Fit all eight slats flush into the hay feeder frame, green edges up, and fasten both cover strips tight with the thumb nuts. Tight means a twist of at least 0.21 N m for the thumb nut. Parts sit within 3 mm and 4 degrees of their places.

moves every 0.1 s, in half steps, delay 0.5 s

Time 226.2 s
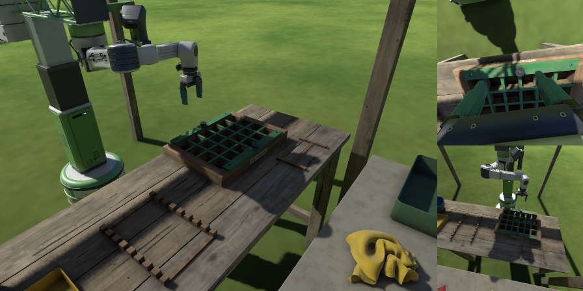C532 R465638572500600500560500580094e416566501

hold
hold
hold
hold
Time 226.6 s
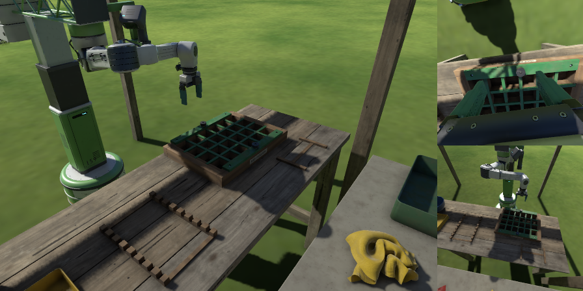C532 R464638572500600500560500580094e416566501

hold
hold
hold
hold
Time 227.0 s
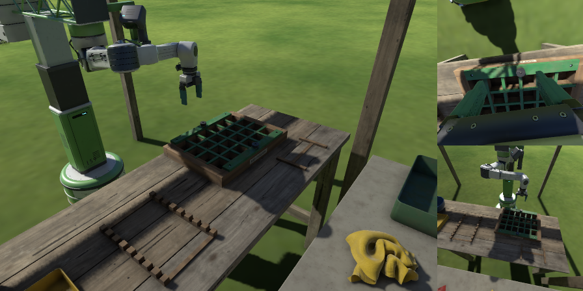C532 R464638572500600500560500580094e416566501

done
